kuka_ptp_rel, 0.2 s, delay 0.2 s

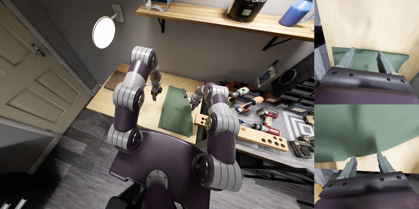R joints -9 74 11 61 1 34 82, 549 -112 862, -1 1 -100, 96 27 0, 60. L joints 2 43 18 94 0 25 -92, 471 204 974, 0 0 -100, 100 1 0, 65. Torso joints 848. Base. Head 20 60. Camera 7 23 1707, 46 17 -87, 35 -94 0

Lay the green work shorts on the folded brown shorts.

R: PTP_REL {A1 -1.20, A2 -0.47, A3 0.31, A4 0.65, A5 -1.65, A6 -0.07, A7 4.76}
R: GRIP(63.1)
L: PTP_REL {A1 -2.43, A2 2.48, A3 0.38, A4 -1.73, A5 0.06, A6 -1.07, A7 2.37}
L: GRIP(68.2)
